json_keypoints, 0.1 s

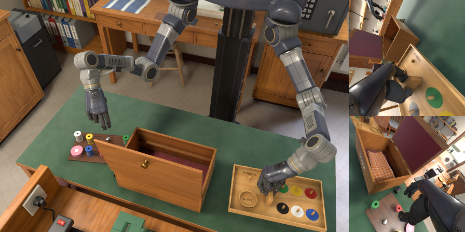R 614 -314 193, 0 0 -100, 77 64 0, 46, tips 15 16 124, 24 77 126, 6 78 126, -10 41 66, -21 39 59. L 615 338 109, 36 11 -93, -16 99 5, 8, tips 16 -34 124, 23 -57 126, 7 -57 125, -10 -43 56, -22 -41 51. Base. Camera 1179 239 1040, -61 -28 -75, -40 92 -2
{"right": {"points": [614.2, -313.4, 313.1, 588.2, -334.7, 193.3, 639.0, -292.5, 193.0], "thumb": [14.8, 16.3, 124.3], "index": [23.6, 77.2, 125.5], "middle": [6.4, 77.6, 125.6], "ring": [-9.9, 40.7, 66.2], "little": [-21.0, 39.5, 59.3]}, "left": {"points": [572.3, 325.2, 220.2, 613.0, 351.9, 109.6, 617.5, 324.5, 108.1], "thumb": [15.6, -34.2, 124.3], "index": [23.4, -57.2, 125.7], "middle": [6.8, -56.8, 125.1], "ring": [-9.7, -42.7, 56.0], "little": [-21.9, -41.5, 51.1]}, "base": [0.0, 0.0, 0.000]}

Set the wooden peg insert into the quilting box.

{"right": {"points": [614.0, -313.6, 313.1, 588.1, -334.8, 193.3, 638.8, -292.8, 193.0], "thumb": [15.0, 16.3, 124.9], "index": [23.5, 77.6, 125.5], "middle": [6.4, 77.6, 125.5], "ring": [-9.9, 40.6, 66.3], "little": [-20.7, 39.5, 59.4]}, "left": {"points": [571.5, 322.3, 252.4, 612.9, 344.9, 141.6, 615.9, 325.1, 140.5], "thumb": [18.7, -67.1, 108.4], "index": [19.8, -39.4, 118.4], "middle": [5.0, -41.3, 116.4], "ring": [-9.8, -42.9, 55.7], "little": [-21.2, -40.6, 51.9]}}
